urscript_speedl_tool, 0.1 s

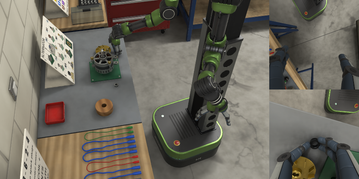R -167 1422 1571, 1 100 -3, 49 -3 -87, 19, tips 0 -18 145, 12 18 146, -12 17 147. L 340 1183 814, 0 100 0, 96 0 -28, 126, tips 0 75 145, 12 -74 147, -12 -74 147. Base. Camera 1439, -2 76 65, 100 3 0

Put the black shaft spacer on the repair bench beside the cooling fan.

speedl(in_tool([-0.003, -0.002, -0.008, -0.01, 0.01, 0.04]), a=5) # right
rq_move(248) # right
set_thumb([0.000, -0.036, 0.009]) # right
set_index([0.000, 0.030, 0.009]) # right
set_middle([0.000, 0.040, 0.008]) # right
speedl(in_tool([0.000, 0.000, 0.000, 0.00, 0.00, 0.00]), a=5) # left
rq_move(0) # left
set_thumb([0.000, 0.000, 0.000]) # left
set_index([0.000, 0.000, 0.000]) # left
set_middle([0.000, 0.000, 0.000]) # left
set_base([0.000, 0.000, 0.00])
